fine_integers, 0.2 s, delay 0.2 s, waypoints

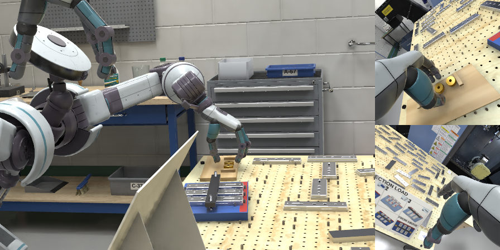R 560 -810 444, 0 0 -100, 100 0 0, 119, tips 21 -14 152, 30 130 154, 6 130 155. L 633 208 46, 0 0 -100, -100 -10 0, 46, tips 21 -25 153, 33 -91 155, 9 -92 154. Camera 944 -1650 521, -22 96 -19, 97 22 -6
56046,-80998,44374,22215,22210,3,11900,2134,-1364,15189,2993,12962,15359,576,13028,15451,63325,20767,4569,-23239,21117,88,4608,2139,-2473,15326,3346,-9090,15460,892,-9152,15441

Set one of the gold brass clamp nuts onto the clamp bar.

56131,-80971,44366,22320,22107,1,11900,2125,-1353,15192,2996,12954,15362,572,13022,15453,63246,20870,3269,-23194,21073,-23,3995,2139,-2573,15326,3346,-8990,15460,892,-9052,15441
